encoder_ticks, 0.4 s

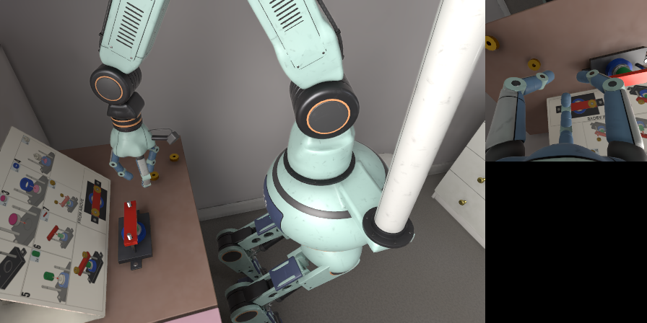R joints 12 16 126 6 28 -67, 350 -79 87, 0 1 -100, 65 76 1, 41, tips 0 -30 147, 24 14 147, -24 14 147. Torso joints 166. Base. Camera 247 471 610, -20 -72 -67, -97 22 5
2186,2233,3477,2117,2364,1284,41,0,-30,147,24,14,147,-24,14,147,166,0,0,2048

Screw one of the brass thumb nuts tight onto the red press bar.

2257,2251,3478,2138,2348,943,38,0,-28,147,24,14,147,-23,13,147,166,0,0,2048
